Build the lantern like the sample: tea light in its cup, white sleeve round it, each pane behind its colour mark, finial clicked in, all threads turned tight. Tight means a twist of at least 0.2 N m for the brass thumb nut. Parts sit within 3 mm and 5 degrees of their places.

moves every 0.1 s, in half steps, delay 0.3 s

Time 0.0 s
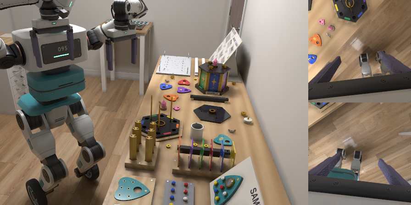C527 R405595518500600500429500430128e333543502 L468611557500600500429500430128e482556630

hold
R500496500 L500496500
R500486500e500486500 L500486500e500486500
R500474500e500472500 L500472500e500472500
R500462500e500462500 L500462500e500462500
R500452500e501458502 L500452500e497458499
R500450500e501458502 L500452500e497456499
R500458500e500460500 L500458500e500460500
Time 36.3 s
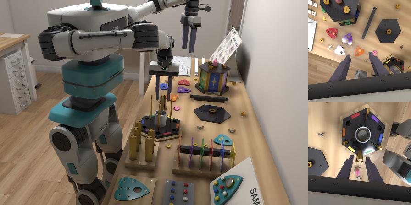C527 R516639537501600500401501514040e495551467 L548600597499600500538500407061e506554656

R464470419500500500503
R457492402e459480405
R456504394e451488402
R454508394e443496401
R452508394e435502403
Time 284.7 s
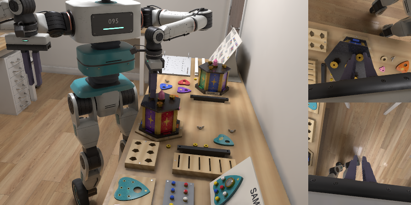C527 R399600476500600500400500496016e335556508 L503633526500600500480500598024e559557576

L500500500500612500500
L500500500500612500500
L500500500500612500500
L500500500500612500500
L500500500500612500500
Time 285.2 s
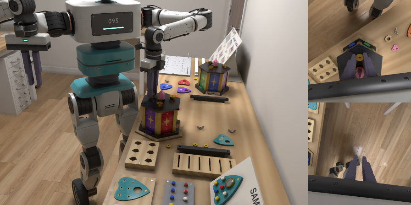C527 R399600476500600500400500496016e335556508 L503633526500600500569500573024e559558575

L501500502500612500500
L501500502500612500500
L501500502500612500500e501498502
L500500500500610500500
L500500500500610500500
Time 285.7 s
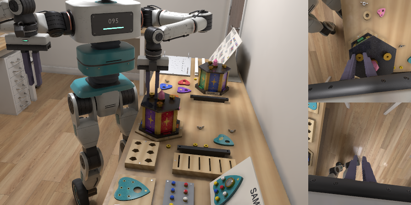C527 R399600476500600500400500496016e335556508 L503633526500600500597500476023e559560575

L500500500500612500500
L500500500500612500500
L500500500500612500500
L500500500500612500500
L500500500500612500500e501496502
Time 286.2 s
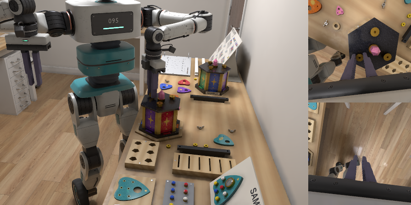C527 R399600476500600500400500496016e335556508 L503633526500600500529500404023e559561576

L500500500500612500500
L500500500500612500500
L500500500500612500500
L500500500500612500500
L500500500500612500500
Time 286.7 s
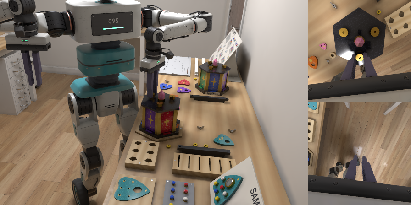C527 R399600476500600500400500496016e335556508 L503633526500600500431500427023e559561576

L500500500500612500500
L500500500500610500500e500496500
L500500500500602500511
L500500500500564500500
L500500500500514500500
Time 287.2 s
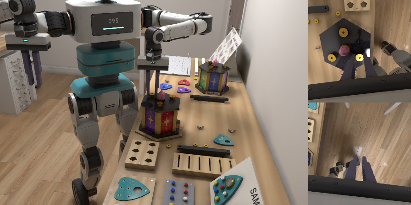C527 R399600476500600500400500496016e335556508 L503633526500600500403500523023e559562576

L500500500500454500500
L500500500500410500500
L500500500500392500500
L500500500500388500500
L500500500500388500500e501490502
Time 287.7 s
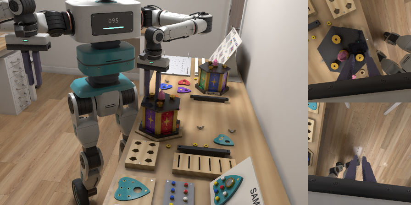C527 R399600476500600500400500496016e335556508 L503633526500600500401500516034e559562576

L500500500500388500500
L500500500500388500500
L500500500501388502500
L500500500501390502500
L501500502500390500500
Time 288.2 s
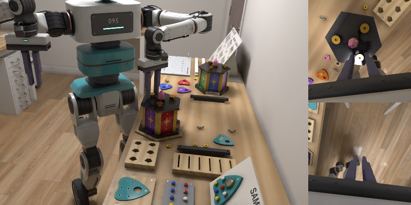C527 R399600476500600500400500496016e335556508 L503633526500600500436500423034e559561576

L500500500500388500500
L500500500500388500500e500494500
L500500500500388500500
L500500500500388500500
L500500500500388500500
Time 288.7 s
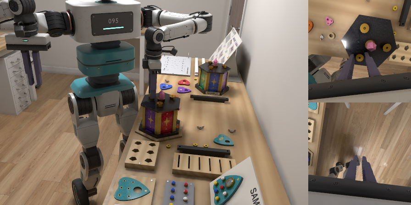C527 R399600476500600500400500496016e335556508 L503633526500600500535500406034e559561576

L500500500500390500500e496492498
L500500500500390500500
L500500500500388500500
L500498500500388500500
L500500500500388500500
